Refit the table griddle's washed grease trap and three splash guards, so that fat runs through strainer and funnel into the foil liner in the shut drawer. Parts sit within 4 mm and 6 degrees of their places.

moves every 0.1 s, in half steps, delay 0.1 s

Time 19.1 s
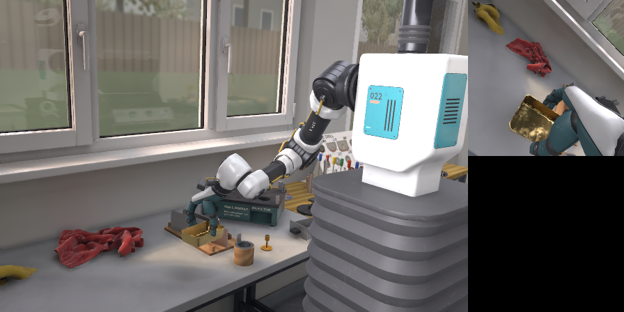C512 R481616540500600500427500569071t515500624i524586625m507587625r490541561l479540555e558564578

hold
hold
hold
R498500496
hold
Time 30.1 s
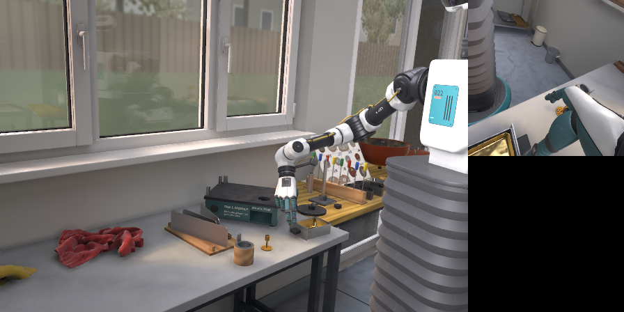C512 R561629608519598502482505402096t515488623i524603625m507606625r490540566l478539560e626553648

R517498517498460496500
R517500517498460496500
R517502519498462496500
R519504521498462496500
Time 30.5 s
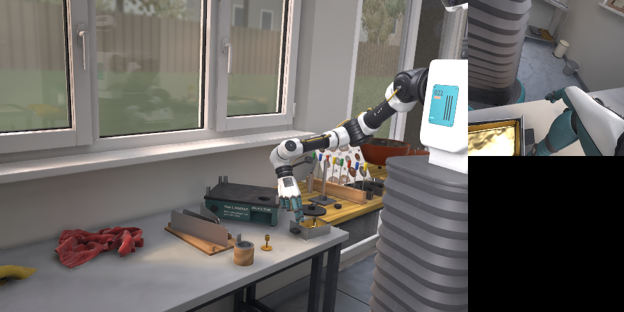C512 R565629612521598506511503401096t515488623i524603625m507606625r490540566l478539560e623558644

R522510523498460496500
R522516523498460496500
R520524525498462496500
R520530525500466497500
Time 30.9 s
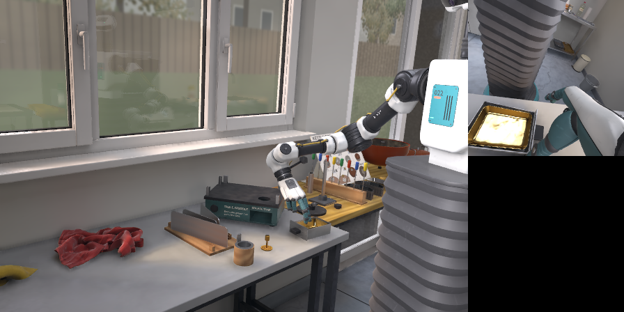C512 R568632617521597509535501406096t515488623i524603625m507606625r490540566l478539560e622562640

R517532519500474497500
R513528512500480500500
R507518504
hold
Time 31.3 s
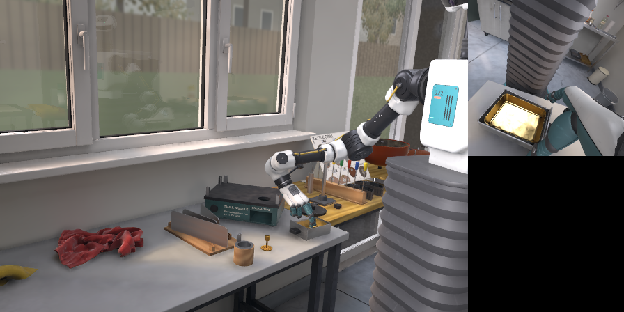C512 R572638621520597512553500415096t515488623i524603625m507606625r490540566l478539560e621567634

hold
R500496500
R500498500
R501510499501500499500
R503522497
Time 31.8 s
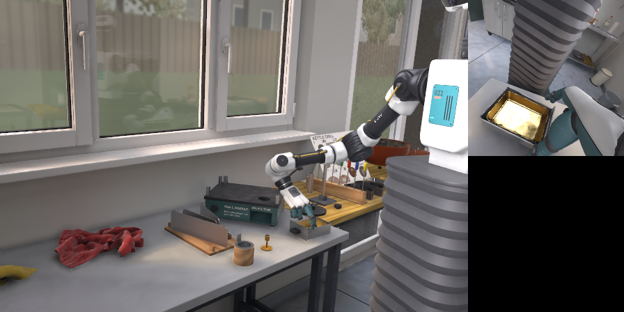C512 R572639622520597513554500416096t515488623i524603625m507606625r490540566l478539560e621568633

R504526498
R503522500500498500500
R500512500
hold
